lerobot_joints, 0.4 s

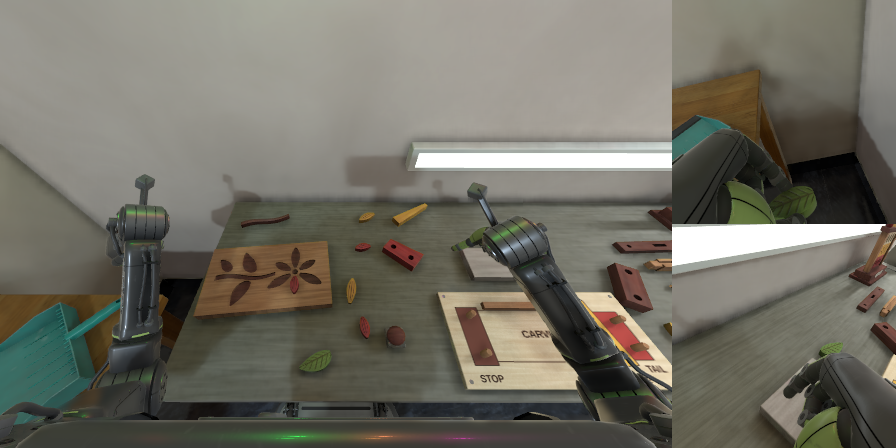R joints 12 43 -11 131 11 -107 97, 438 -340 871, 38 16 -91, 39 -92 0, 47, tips 15 4 125, 15 89 126, 6 44 74, -10 40 66, -22 39 60. L joints 15 24 9 114 -20 -110 88, 435 478 854, 39 12 -91, 22 -97 -3, 10, tips 16 -29 124, 16 -64 125, 7 -45 63, -10 -43 56, -22 -42 51. Torso joints 363. Base. Head 0 49. Camera 99 0 1329, 66 0 -75, 0 -100 0
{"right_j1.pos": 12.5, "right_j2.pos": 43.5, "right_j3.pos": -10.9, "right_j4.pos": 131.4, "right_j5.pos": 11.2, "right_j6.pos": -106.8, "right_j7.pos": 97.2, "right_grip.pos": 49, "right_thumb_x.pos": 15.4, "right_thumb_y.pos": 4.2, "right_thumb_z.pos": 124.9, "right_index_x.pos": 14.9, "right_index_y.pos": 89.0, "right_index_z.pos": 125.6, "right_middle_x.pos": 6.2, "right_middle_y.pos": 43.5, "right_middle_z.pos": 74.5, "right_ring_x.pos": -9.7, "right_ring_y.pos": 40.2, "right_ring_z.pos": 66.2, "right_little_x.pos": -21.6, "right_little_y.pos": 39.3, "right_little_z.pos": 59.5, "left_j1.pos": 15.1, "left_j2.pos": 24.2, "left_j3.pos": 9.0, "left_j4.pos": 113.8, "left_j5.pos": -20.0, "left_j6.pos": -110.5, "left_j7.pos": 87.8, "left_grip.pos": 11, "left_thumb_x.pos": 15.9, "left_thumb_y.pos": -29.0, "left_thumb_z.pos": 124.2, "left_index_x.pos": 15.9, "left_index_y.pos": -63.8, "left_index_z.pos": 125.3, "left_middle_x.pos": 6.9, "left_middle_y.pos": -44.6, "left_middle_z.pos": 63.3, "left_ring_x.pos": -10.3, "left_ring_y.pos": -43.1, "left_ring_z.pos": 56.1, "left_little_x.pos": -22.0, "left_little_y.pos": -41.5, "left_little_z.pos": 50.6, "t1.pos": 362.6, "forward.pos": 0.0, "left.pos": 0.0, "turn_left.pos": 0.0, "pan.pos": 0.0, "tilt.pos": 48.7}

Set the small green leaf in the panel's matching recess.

{"right_j1.pos": 12.5, "right_j2.pos": 43.5, "right_j3.pos": -10.9, "right_j4.pos": 131.4, "right_j5.pos": 11.2, "right_j6.pos": -106.8, "right_j7.pos": 97.2, "right_grip.pos": 49, "right_thumb_x.pos": 15.3, "right_thumb_y.pos": 4.4, "right_thumb_z.pos": 124.9, "right_index_x.pos": 15.2, "right_index_y.pos": 89.5, "right_index_z.pos": 125.6, "right_middle_x.pos": 6.2, "right_middle_y.pos": 43.5, "right_middle_z.pos": 74.0, "right_ring_x.pos": -9.8, "right_ring_y.pos": 40.6, "right_ring_z.pos": 66.0, "right_little_x.pos": -21.3, "right_little_y.pos": 38.5, "right_little_z.pos": 59.5, "left_j1.pos": 8.8, "left_j2.pos": 25.7, "left_j3.pos": 12.4, "left_j4.pos": 119.8, "left_j5.pos": -9.5, "left_j6.pos": -102.9, "left_j7.pos": 79.3, "left_grip.pos": 0, "left_thumb_x.pos": 17.4, "left_thumb_y.pos": -46.1, "left_thumb_z.pos": 119.1, "left_index_x.pos": 17.5, "left_index_y.pos": -47.2, "left_index_z.pos": 119.3, "left_middle_x.pos": 6.9, "left_middle_y.pos": -44.6, "left_middle_z.pos": 63.2, "left_ring_x.pos": -10.7, "left_ring_y.pos": -42.5, "left_ring_z.pos": 55.9, "left_little_x.pos": -21.6, "left_little_y.pos": -41.5, "left_little_z.pos": 50.5, "t1.pos": 362.6, "forward.pos": -0.1, "left.pos": -0.2, "turn_left.pos": 0.0, "pan.pos": 0.0, "tilt.pos": 48.7}
